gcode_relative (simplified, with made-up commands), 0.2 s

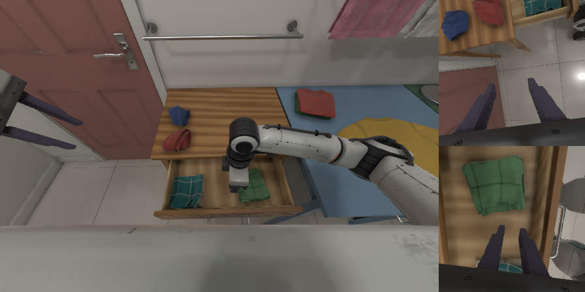R 315 -52 817, -8 0 -100, -99 6 8, 27. L 392 403 1012, 26 -17 -95, -97 -3 -26, 60. Base. Head 0 56. Camera 141 0 1325, 56 0 -83, 0 -100 0

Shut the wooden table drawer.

T1 G91 G1 X-14.1 Y2.1 Z8.0 A0.0 B1.1 C0.8 S24.0
